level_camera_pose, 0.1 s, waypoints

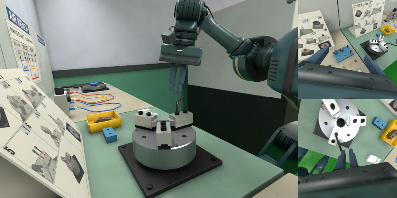R 75 83 461, -17 98 6, -90 -18 39, 12. L 220 -55 74, -79 60 8, 20 13 97, 110. Base. Camera 263, -1 24 97, 100 6 0
R519521365483598506410482539012 L555486268421560508520513597110 B500500500

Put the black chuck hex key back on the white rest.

R521521363462591514417459539012
